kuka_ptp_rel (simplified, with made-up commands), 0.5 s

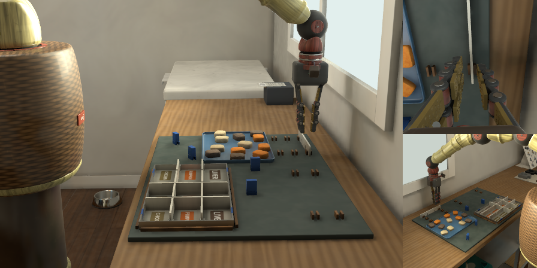R joints -11 68 18 41 0 53 -80, 810 154 93, -1 -1 -100, 100 3 -1, 20. Torso joints 423. Camera 583 -1283 487, -5 96 -28, 100 5 -2

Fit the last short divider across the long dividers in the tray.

PTP_REL {A1 -0.22, A2 0.92, A3 -0.54, A4 -0.94, A5 -0.19, A6 0.59, A7 -0.08}
